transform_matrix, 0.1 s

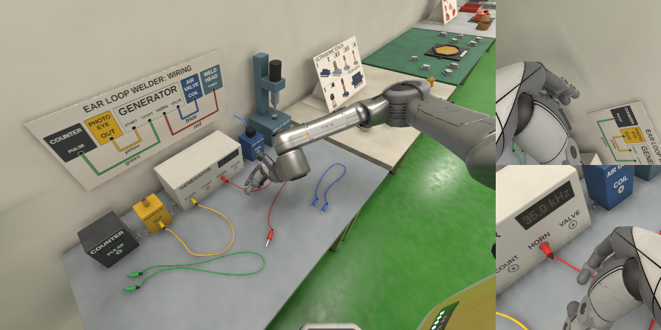R 636 -162 89, 34 65 -68, 62 -70 -36, 12, tips 16 30 122, 18 72 124, 7 47 80, -11 43 71. L 534 385 475, 62 -77 -14, -66 -61 44, 104, tips 9 10 133, 25 -112 135, 6 -113 135, -11 -113 131. Base. Camera 248 144 704, 54 -45 -71, -70 -71 -7
right matrix: 0.707 0.621 0.340 0.636 0.297 -0.696 0.653 -0.162 0.642 -0.361 -0.677 0.089; gripper: 0.012; thumb: 0.016 0.030 0.122; index: 0.018 0.072 0.124; middle: 0.007 0.047 0.080; ring: -0.011 0.043 0.071
left matrix: 0.421 -0.661 0.621 0.534 0.183 -0.608 -0.772 0.385 0.888 0.439 -0.135 0.475; gripper: 0.104; thumb: 0.009 0.010 0.133; index: 0.025 -0.112 0.135; middle: 0.006 -0.113 0.135; ring: -0.011 -0.113 0.131
base: 0.000 0.000 0.000

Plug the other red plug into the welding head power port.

right matrix: 0.643 0.728 0.237 0.620 0.408 -0.588 0.699 -0.163 0.648 -0.353 -0.675 0.090; thumb: 0.016 0.031 0.122; ring: -0.011 0.044 0.071
left matrix: 0.420 -0.661 0.621 0.534 0.182 -0.609 -0.772 0.385 0.889 0.438 -0.136 0.475
